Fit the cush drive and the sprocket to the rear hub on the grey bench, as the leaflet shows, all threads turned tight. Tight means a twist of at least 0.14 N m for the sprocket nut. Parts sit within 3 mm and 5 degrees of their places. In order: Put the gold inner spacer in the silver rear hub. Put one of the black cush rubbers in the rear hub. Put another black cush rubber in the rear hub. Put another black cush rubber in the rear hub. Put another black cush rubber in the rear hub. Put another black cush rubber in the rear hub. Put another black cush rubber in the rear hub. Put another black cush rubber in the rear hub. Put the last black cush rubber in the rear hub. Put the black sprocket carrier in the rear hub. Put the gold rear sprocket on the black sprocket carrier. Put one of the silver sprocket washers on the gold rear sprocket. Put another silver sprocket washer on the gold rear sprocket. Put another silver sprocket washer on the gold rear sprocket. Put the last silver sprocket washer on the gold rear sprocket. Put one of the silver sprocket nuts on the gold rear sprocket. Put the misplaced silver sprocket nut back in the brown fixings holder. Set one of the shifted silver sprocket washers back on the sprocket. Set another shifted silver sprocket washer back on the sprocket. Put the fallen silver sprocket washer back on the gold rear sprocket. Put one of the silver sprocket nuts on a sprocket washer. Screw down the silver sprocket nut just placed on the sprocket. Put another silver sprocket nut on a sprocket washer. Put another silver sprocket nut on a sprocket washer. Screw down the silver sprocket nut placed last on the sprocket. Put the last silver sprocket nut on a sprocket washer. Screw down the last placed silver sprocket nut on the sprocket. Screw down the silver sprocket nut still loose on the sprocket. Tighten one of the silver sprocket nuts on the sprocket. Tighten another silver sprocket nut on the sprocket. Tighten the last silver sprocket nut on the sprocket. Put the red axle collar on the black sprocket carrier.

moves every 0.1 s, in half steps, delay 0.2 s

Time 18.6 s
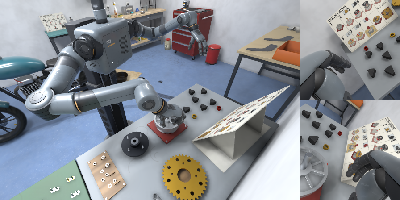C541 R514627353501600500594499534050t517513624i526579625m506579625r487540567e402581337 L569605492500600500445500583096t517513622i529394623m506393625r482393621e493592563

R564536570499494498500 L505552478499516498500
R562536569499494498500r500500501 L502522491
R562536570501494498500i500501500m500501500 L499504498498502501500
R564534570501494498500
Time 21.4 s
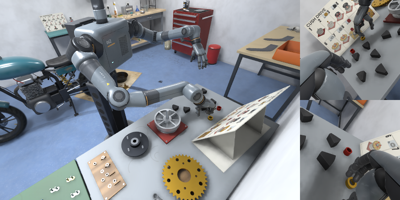C541 R567658394502600501596498527048t517514624i526579625m506579624r487540567e456602369 L571622484500600500461500592096t517513622i529394623m506393625r482393621e495597559

R520500497499510498500
hold
hold
hold
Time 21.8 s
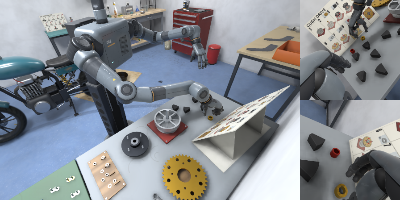C541 R576657393503600501599497514048t517514624i526579625m506579624r487540567e462600376 L571622484500600500461500592096t517513622i529394623m506393625r482393621e495597559

hold
Rt500502500i500498500m500498500
R502504499t500506499r500500499
R504508499t500502500r500500499
R504510501r500501500
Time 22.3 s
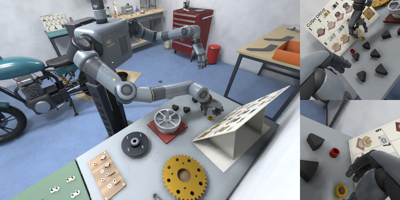C541 R576657393503600500599497514048t517515624i526579625m506579624r487540567e462600376 L571622484500600500461500592096t517513622i529394623m506393625r482393621e495597559

R504510501r500500501
R506510500
R506508500
R504508501
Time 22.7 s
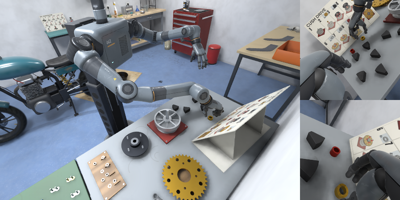C541 R576660393503600500599497514044t517517624i526577625m506577624r487541567e463600377 L571622484500600500461500592096t517513622i529394623m506393625r482393621e495597559

R502510499
R502510499
R500510500
R500510500
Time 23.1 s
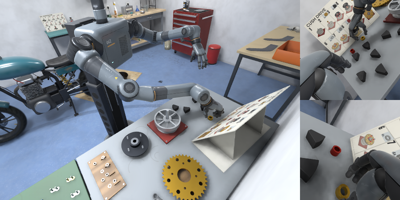C541 R577662393503600500599497514044t517517624i526577625m506577624r487540567e464600379 L571622484500600500461500592096t517513622i529394623m506393625r482393621e495597559

R500510500
R500508500
R499508498
R500510500
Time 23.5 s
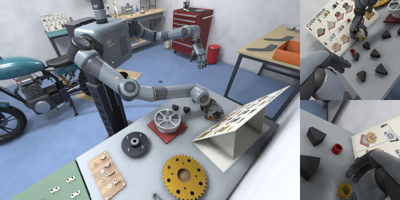C541 R578664393503600500599497514044t517517624i526577625m506577624r487540567e465600381 L571622484500600500461500592096t517513622i529394623m506393625r482393621e495597559

R500510500
R500500500
hold
R499500498
